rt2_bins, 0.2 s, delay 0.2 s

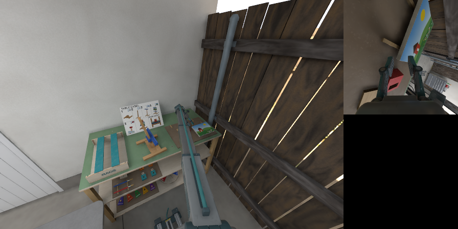R 854 -492 65, -54 -42 -73, -62 -39 68, 36. Base. Camera 35 132 856, 75 -36 -55, -43 -90 0

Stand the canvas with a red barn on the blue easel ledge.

0 128 128 128 128 128 126 159 128 128 128
